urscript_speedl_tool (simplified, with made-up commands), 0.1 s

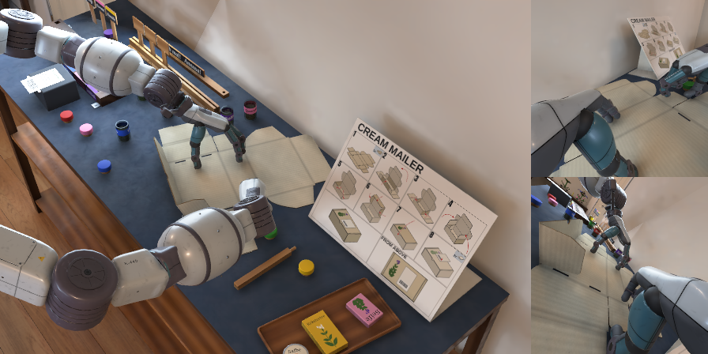R -32 1311 1166, 12 95 29, -5 -29 96, 33, tips 23 21 137, 24 94 138, 8 54 93. L -142 1299 1358, 12 93 -35, -98 5 -19, 98, tips 24 0 153, 30 -118 155, 7 -119 154. Base. Camera 1324, 0 71 70, 100 0 0

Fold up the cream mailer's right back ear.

right: speedl(in_tool([-0.001, 0.009, -0.016, -0.11, 0.00, -0.02]), a=5)
right: rq_move(186)
right: set_thumb([0.000, 0.000, 0.000])
right: set_index([0.000, 0.000, 0.000])
right: set_middle([0.000, 0.000, 0.000])
left: speedl(in_tool([0.000, 0.000, 0.000, 0.00, 0.00, 0.00]), a=5)
left: rq_move(43)
left: set_thumb([0.000, 0.000, 0.000])
left: set_index([0.000, 0.000, 0.000])
left: set_middle([0.000, 0.000, 0.000])
set_base([0.000, 0.000, 0.00])
